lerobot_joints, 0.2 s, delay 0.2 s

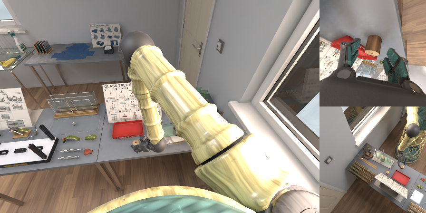R joints 105 -9 -1 119 -21 59 -2, 641 -98 54, 61 35 -71, -50 87 0, 72. Torso joints 811. Base. Head -23 45. Camera 126 -31 894, 65 -27 -71, -38 -92 0
{"j1.pos": 105.4, "j2.pos": -9.0, "j3.pos": -1.0, "j4.pos": 119.1, "j5.pos": -20.6, "j6.pos": 59.0, "j7.pos": -2.2, "grip.pos": 64, "t1.pos": 811.3, "forward.pos": 0.0, "left.pos": 0.0, "turn_left.pos": 0.0, "pan.pos": -22.6, "tilt.pos": 44.8}

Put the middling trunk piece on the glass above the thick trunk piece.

{"j1.pos": 102.9, "j2.pos": -9.7, "j3.pos": -0.5, "j4.pos": 114.1, "j5.pos": -19.8, "j6.pos": 56.5, "j7.pos": -1.8, "grip.pos": 64, "t1.pos": 811.4, "forward.pos": 0.0, "left.pos": 0.0, "turn_left.pos": 0.0, "pan.pos": -22.5, "tilt.pos": 44.8}
